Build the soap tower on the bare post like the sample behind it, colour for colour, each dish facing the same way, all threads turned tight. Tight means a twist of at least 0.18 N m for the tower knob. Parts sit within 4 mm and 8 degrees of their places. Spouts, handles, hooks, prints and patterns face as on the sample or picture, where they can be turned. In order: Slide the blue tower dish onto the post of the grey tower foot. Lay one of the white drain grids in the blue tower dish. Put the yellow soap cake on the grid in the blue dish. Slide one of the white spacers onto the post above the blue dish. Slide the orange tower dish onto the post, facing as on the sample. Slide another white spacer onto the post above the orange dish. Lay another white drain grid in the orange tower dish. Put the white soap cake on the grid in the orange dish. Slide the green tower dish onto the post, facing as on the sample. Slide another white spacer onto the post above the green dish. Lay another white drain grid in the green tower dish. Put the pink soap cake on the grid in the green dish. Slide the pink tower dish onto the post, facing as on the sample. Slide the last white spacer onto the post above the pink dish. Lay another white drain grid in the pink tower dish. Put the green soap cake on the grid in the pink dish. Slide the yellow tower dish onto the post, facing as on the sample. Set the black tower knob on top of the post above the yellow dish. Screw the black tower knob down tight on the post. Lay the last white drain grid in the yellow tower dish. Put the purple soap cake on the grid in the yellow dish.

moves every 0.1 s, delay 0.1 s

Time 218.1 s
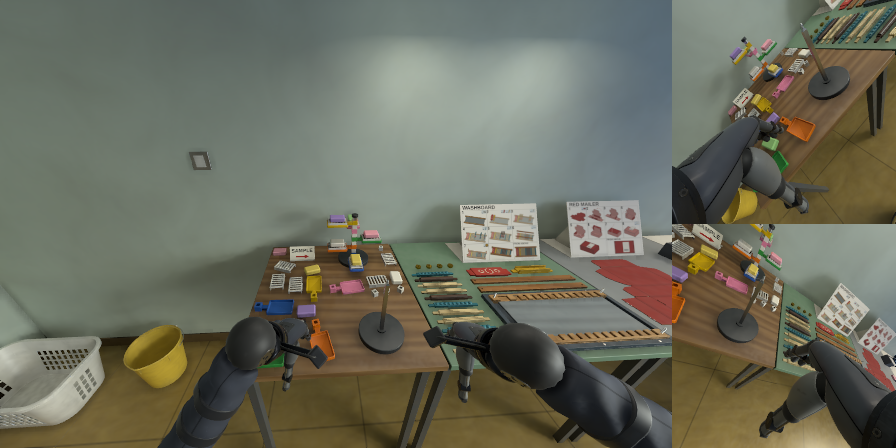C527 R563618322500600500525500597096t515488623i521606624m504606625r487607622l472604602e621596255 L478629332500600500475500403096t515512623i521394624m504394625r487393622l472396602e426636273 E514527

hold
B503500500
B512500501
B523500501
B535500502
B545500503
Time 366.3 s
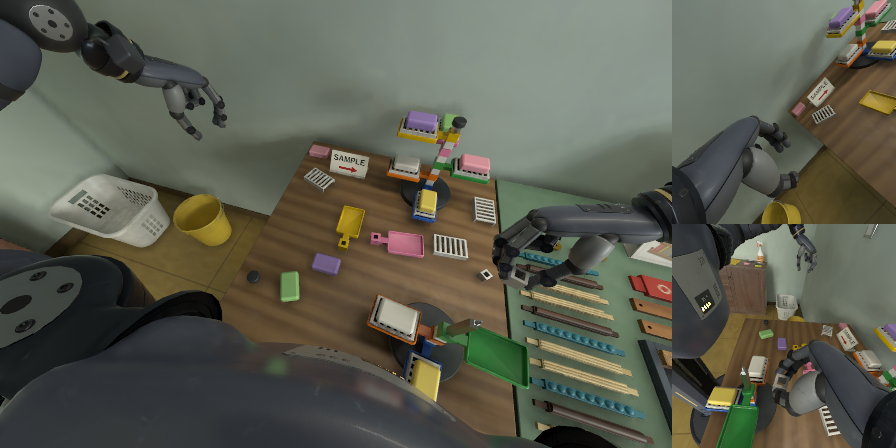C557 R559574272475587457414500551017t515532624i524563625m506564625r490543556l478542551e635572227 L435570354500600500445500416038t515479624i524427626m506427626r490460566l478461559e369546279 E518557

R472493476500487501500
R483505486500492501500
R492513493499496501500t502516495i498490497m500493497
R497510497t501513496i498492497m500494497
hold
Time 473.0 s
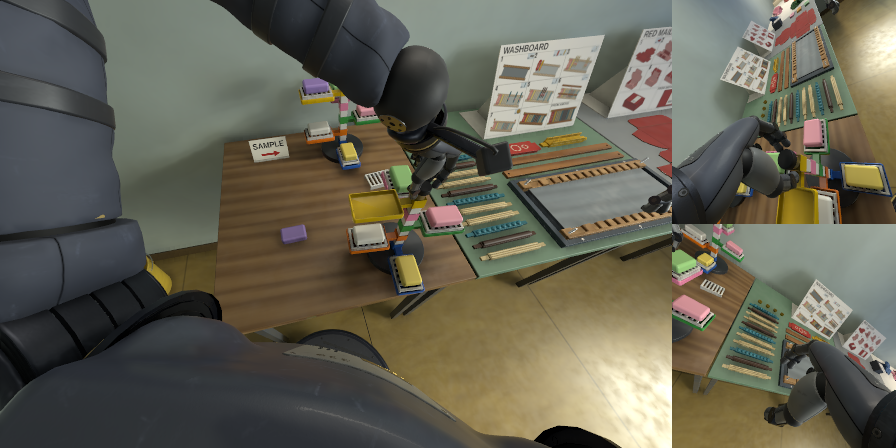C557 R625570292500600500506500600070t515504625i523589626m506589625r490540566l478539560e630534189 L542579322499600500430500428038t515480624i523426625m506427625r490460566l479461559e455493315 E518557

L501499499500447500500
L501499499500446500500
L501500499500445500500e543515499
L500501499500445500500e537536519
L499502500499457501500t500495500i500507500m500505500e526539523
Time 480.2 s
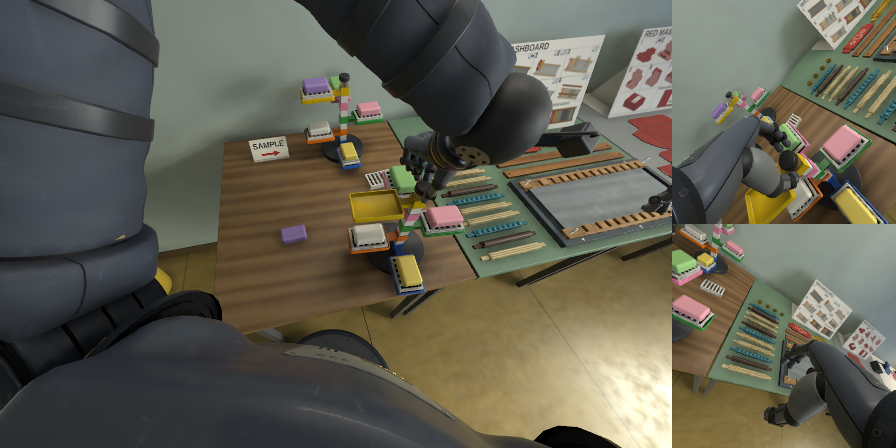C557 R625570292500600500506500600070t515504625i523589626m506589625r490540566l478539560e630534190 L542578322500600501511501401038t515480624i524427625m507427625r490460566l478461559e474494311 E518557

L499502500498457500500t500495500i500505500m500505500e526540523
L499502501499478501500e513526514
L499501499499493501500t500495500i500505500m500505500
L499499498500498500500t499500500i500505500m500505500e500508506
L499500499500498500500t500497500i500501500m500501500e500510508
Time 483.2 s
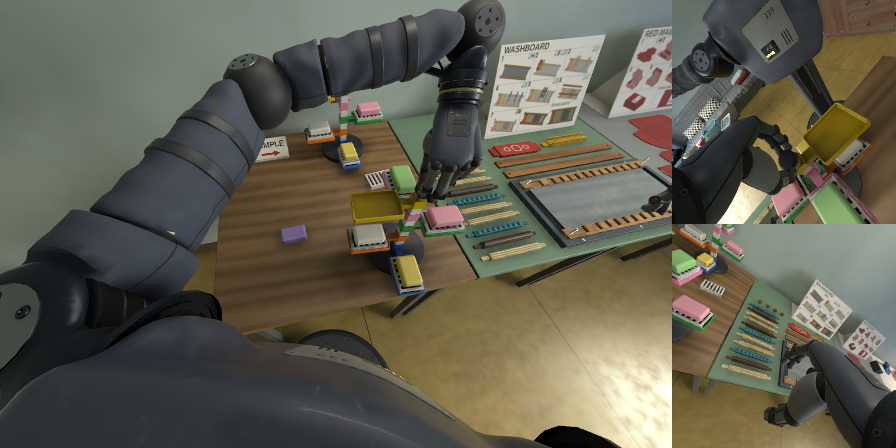C557 R625569292500600500506500600070t515504625i523589626m506589625r490540566l478539560e630535189 L542578321500600499534500594023t515473624i524435625m506435625r490458556l478458551e476539332 E518557

L500499499501514501500t499480494r500499499
hold
hold
L500499499501499500500t499483495i499508498m500507497
Lt500493498i500503499m500503499
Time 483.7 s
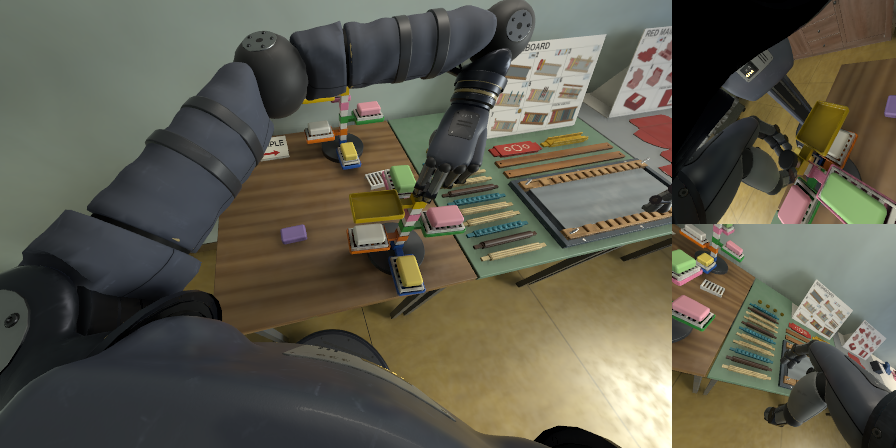C557 R625569292500600500506500600070t515504625i523589626m506589625r490540566l478539560e630534189 L542579321500600499539501592023t515473624i524435625m506435625r490457556l478458551e479537331 E518557

L500500499501498500500t500501500i500499500m500499500
Lt500502500i500498500m500498500
L500499500501498500500t500502500i500497500m500497500
L500500500501494501500t500503500i500496500m500496500
L500500500501476501500t500504500i500495500m500495500r500501504l501502502
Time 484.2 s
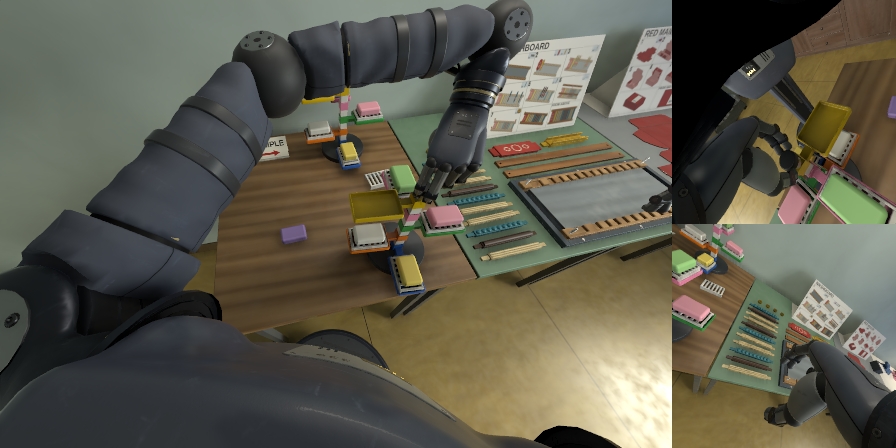C557 R625569292500600500506500600070t515504625i523589626m506589625r490540566l478539560e630534189 L542578321500600500534500594030t515476624i524431625m506431625r490457556l478458551e478537331 E518557

L499501501501457500500m500496500l501502503e462498512
L498500502500448499500m500497500r500503504l501502504
L498499501500446499500i500499500r500501505l500501505e446491509
L499499500500445500500r500501505
L500499499500445500500r500500504l500500503e452482500
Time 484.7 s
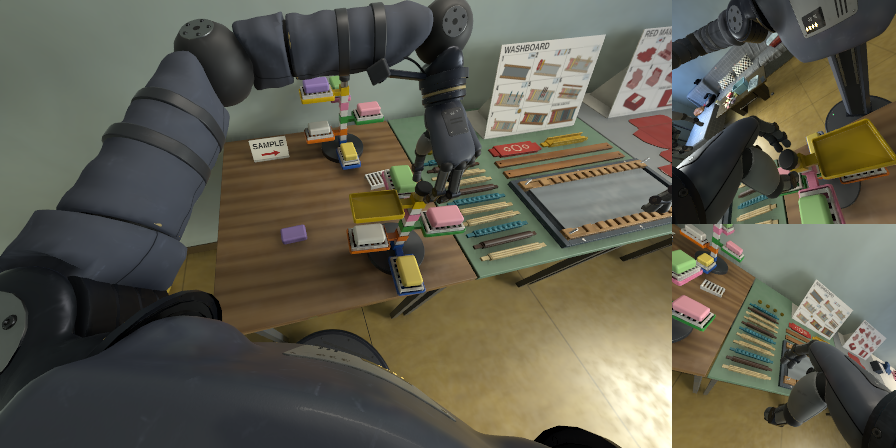C557 R625570292500600500506500600070t515504625i523589626m506589625r490540566l478539560e631534189 L542579322499600500448499586038t515480624i524427625m506427625r490460563l478461557e455534336 E518557

L500500499500446499500
L499500500500448499500r500500502l501500502e465462488
L499500500500453499500r500500501
L500499500500458499500l500500501
L501499499500461499500e503446473
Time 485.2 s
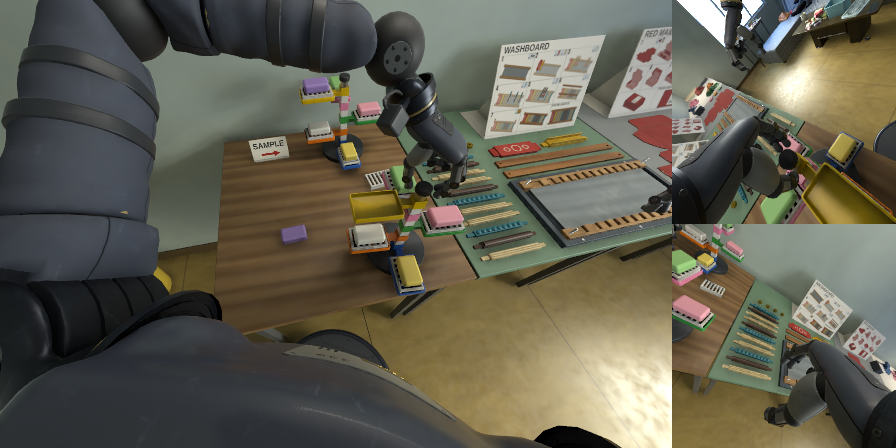C557 R625570292500600500506500600070t515504625i523589626m506589625r490540566l478539560e631534189 L542579322500600500401500513038t515480624i524427625m506427625r490460566l479461560e441515330 E518557

L501499499500463500500e516437463
L500499499500464500500
L499500500500464500500
L499500500500464500500e526470469
L500500500500463500500e520492490
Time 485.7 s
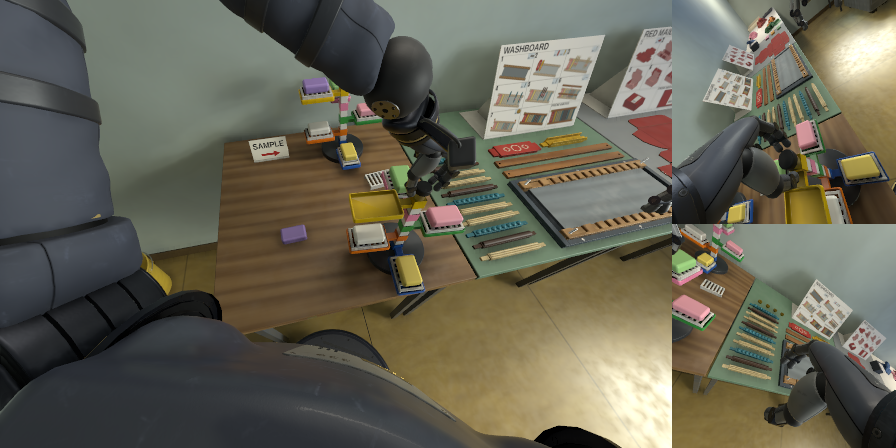C557 R625570292500600500506500600070t515504625i523589626m506589625r490540566l478539560e630534190 L541579322499600500418500443038t515480624i524427625m506427625r490460566l478461560e452488311 E518557

L501500501500460500500e518506505
L501500502500454500500e524515512
L501500500500449500500e534514508
L501500499500446500500
L501500498500445500500e545507492
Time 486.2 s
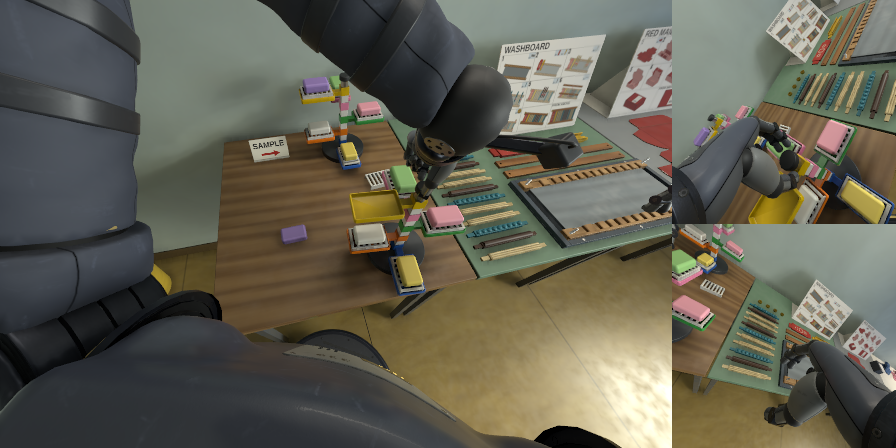C557 R625570292500600500506500600070t515504625i523589626m506589625r490540566l478539560e630534189 L542579322500600500483500402038t515480624i524427625m506427625r490460566l478461560e467493311 E518557

L500500498500445500500e540525507
L499501499500451500500t500495500i499504500m500504500e532539520
L499501501499470501500e518531517
L499501501499488501500m500504500e507518510
L499500499499496500500t499496500i500503500m500504500
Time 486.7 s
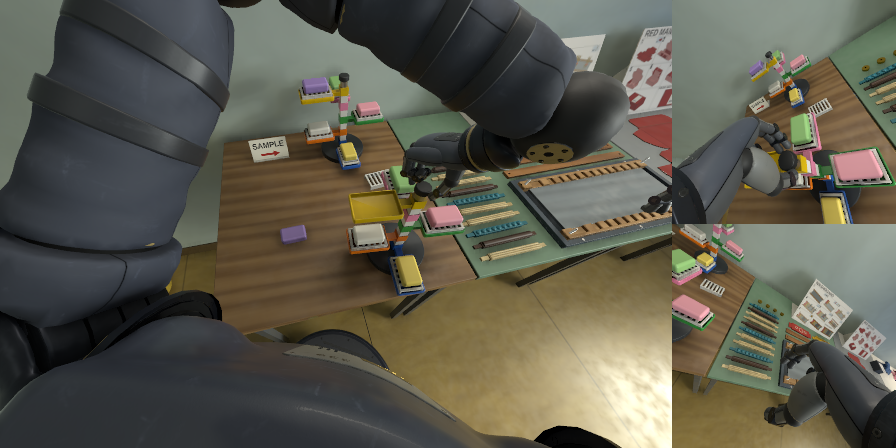C557 R625570292500600500506500600070t515504625i523589626m506589625r490540566l478539560e630534189 L542579321500600500549500413030t515476624i523431625m506431625r490460566l478461560e480505317 E518557

L499500498500498500500t500501500i500503500m500504500e500508506
L500500499500499500500i500503500m500504500e500509506
L500501500500503500500t500499500i500499500m501500500e497513510
L500501500499522500500t500490498i500503499m500503498r500500499l501500499e484515516
L500501500499540500500t501482495i499506498m500507497r500500497l501500497
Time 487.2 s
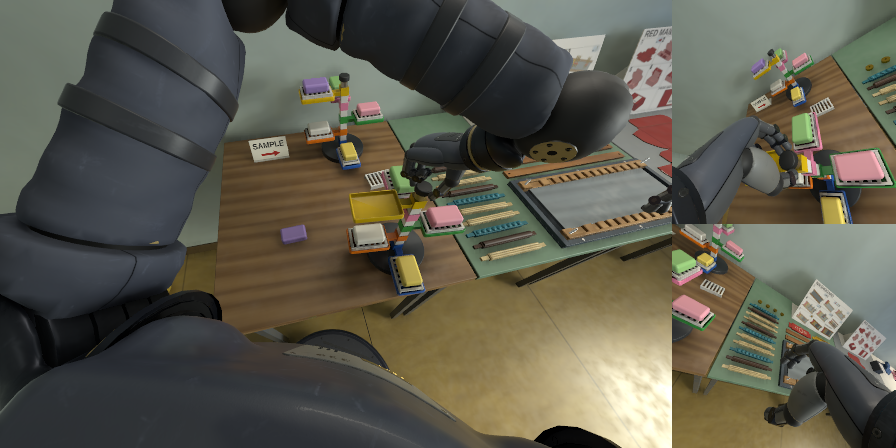C557 R625570292500600500506500600070t515504625i523589626m506589625r490540566l478539560e630534189 L542579321499600499530500405025t516473624i524433625m506433625r490460565l479461559e478511322 E518557

L499500500500548500500t501479494i499509498m499509497
L499499500500550499500t501484496i499507499m500508498r500500497l501500497e457511518
L500500501500550499500t500486497i499506499m500507498r500500497l501500497
L500500501500550500500t500485496i499507498m500508497
L500500500500550500500t500486496i499505499m500506498r500500497l500500498e456518511
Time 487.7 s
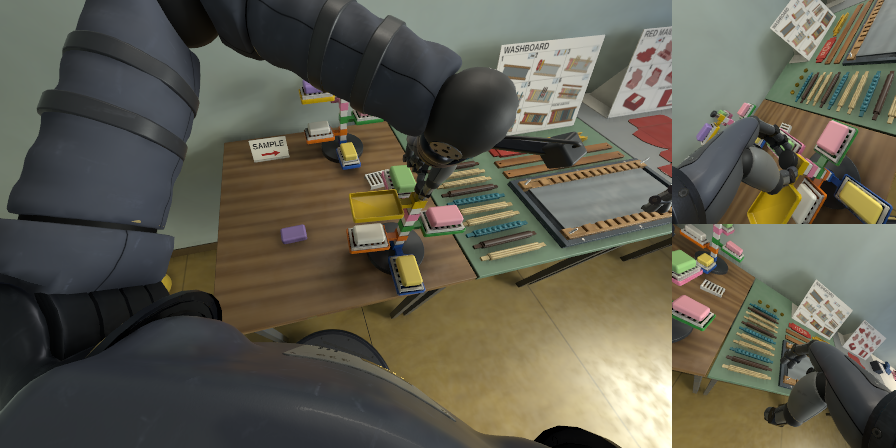C557 R625569292500600500506500600070t515504625i523589626m506589625r490540566l478539560e630534189 L542579321500600500451500413024t516473624i523434625m506434625r490460561l479461555e456517331 E518557

L500500500500550500500t500483495i499506498m500507497r500499497l500500498
L500500500499548500500t500481494i499508498m500508497l500500498
L500500500499547500500t499485495i500506498m500507497r500499497l500499498
L500500500500545499500t499487496m500506498
L501500500500544499500r500499498
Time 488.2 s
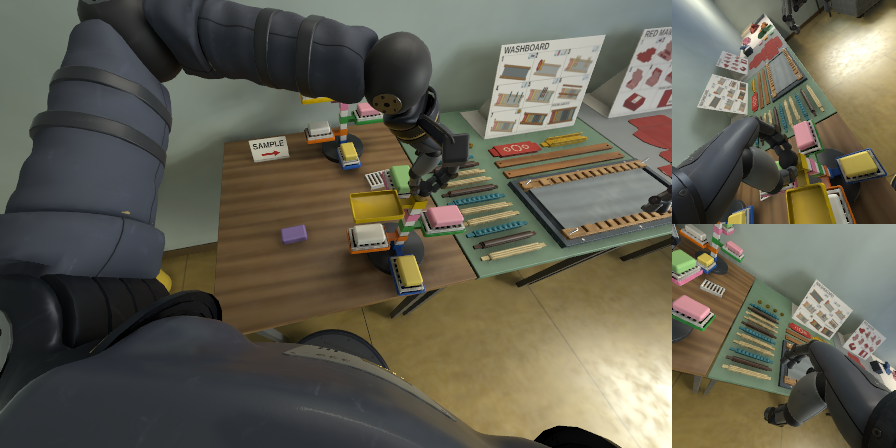C557 R625570292500600500506500600070t515504625i523589626m506589625r490540566l478539560e630534189 L542579321500600500402500482024t516473624i524434625m506434625r490459557l479460552e439530335 E518557

L500500500500544500500i499505499l500499499
L500500500500546500500m500505498r499498499
L500500500500547500500t498487497l500499499
L500500500500549500500t498486496m500506498
L500500499500550500500t498484495i499507498m500507497l500499500
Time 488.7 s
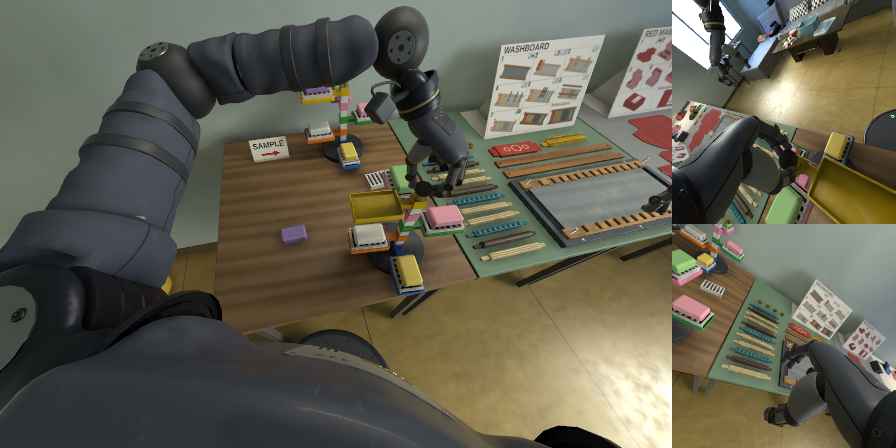C557 R625570292500600500506500600070t515504625i523589626m506589625r490540566l478539560e630534189 L542579322500600500427500568024t516472624i523433625m506434625r490457556l478459551e447544338 E518557

L501500499501551500500t499482495i499508498m500508497
L501500499501551500500t499481494i499509498m500509497e547503495
L500500499501551501500
L500500499501551501500e548487489
L501500499501551501500e543470485
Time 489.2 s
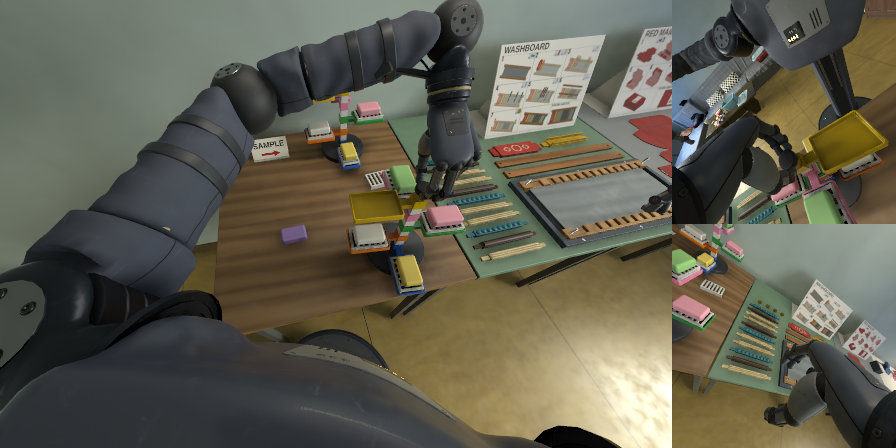C557 R625570292500600500506500600070t515504625i523589626m506589625r490540566l478539560e630535189 L542579321501600499511501599023t516472624i524434625m506434625r490457556l478458551e471546335 E518557

L500499499501542501500e533466485
L500499499501522501500
L500499499501507501500
hold
hold
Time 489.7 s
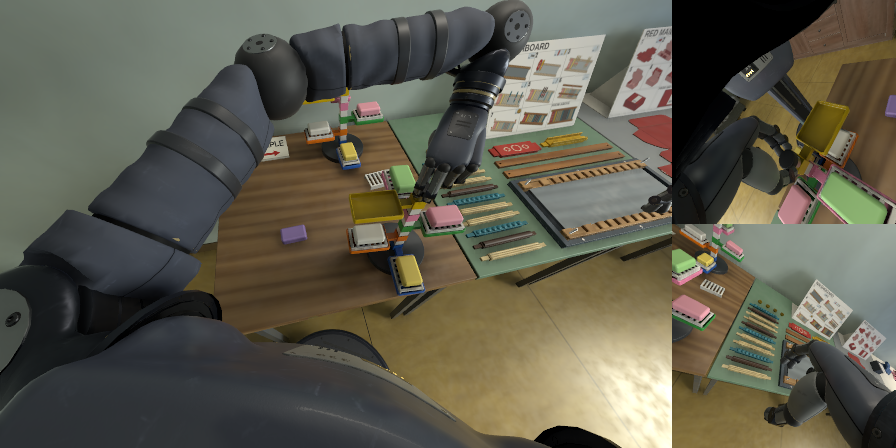C557 R625570292500600500506500600070t515504625i523589626m506589625r490540566l478539560e630534189 L542579321500600499539501592023t516472624i524434625m506435625r490457556l478458551e479538331 E518557

Lt499489497i499505498m500504498
L500500499501499500500t500499500i500501500m500501500
L500500499501498500500t500501500i500499500m500499500
L499499500501498500500t500502500i500497500m500497500
L500500500500498501500t500503500i500496500m500496500
